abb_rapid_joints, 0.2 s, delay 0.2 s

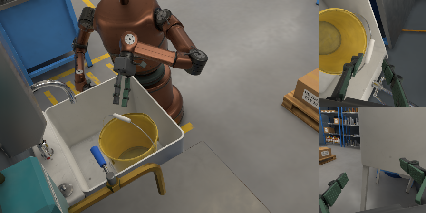R joints -10 34 -10 128 105 -38 80, 449 -96 593, 46 89 -7, 84 -41 35, 138. L joints 82 56 -38 118 42 -96 -37, 792 187 993, 81 0 -59, 58 -18 79, 58. Torso joints 158. Camera 1651 674 1918, -66 -24 -72, -23 97 -11
T_ROB_R: MoveAbsJ [-9.7,34.3,-10.3,128.1,105.4,-38.3,80.3], vmax, fine, tool0;
T_ROB_R: g_MoveTo 138.0;
T_ROB_L: MoveAbsJ [82.3,55.7,-37.5,118.0,42.3,-96.0,-37.4], vmax, fine, tool0;
T_ROB_L: g_MoveTo 57.8;
Set_torso [158.3];

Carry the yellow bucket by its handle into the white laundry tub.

T_ROB_R: MoveAbsJ [-9.8,34.4,-10.3,128.3,105.2,-38.2,80.4], vmax, fine, tool0;
T_ROB_L: MoveAbsJ [84.4,56.7,-35.5,120.9,45.9,-100.3,-36.4], vmax, fine, tool0;
